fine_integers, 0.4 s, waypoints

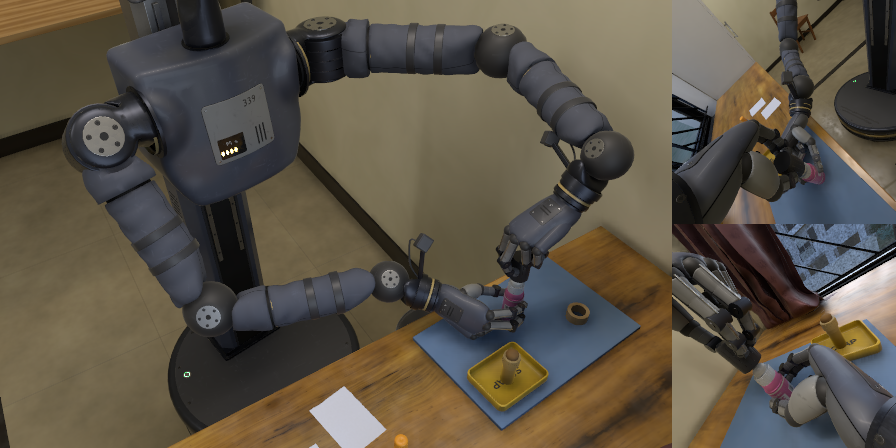R 571 240 54, 23 93 -30, 97 -24 0, 26, tips 16 25 124, 24 65 126, 7 66 125, -10 43 56, -22 41 51. L 570 244 151, 0 0 -100, 26 97 0, 24, tips 16 -26 124, 24 -65 125, 6 -65 125, -10 -42 56, -22 -42 51. Base. Camera 976 -410 914, -60 42 -67, 61 79 -5
57066,23975,5392,-16356,-12729,-11982,2587,1599,2475,12411,2439,6529,12574,669,6596,12527,-1027,4285,5561,-2197,4149,5095,57041,24393,15092,-4094,-31113,57,2352,1612,-2637,12410,2364,-6520,12506,570,-6458,12498,-1048,-4205,5593,-2190,-4159,5106,0,0,0

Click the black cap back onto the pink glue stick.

57103,23905,5048,-16440,-12864,-11908,1127,1839,6091,10907,2123,4648,11920,532,5006,11914,-1062,4234,5609,-2129,4066,5177,57107,24441,13454,-4330,-31094,130,884,1904,-6439,10707,2064,-4520,11806,498,-4560,11598,-1048,-4305,5593,-2148,-4156,5099,13,-1,-6
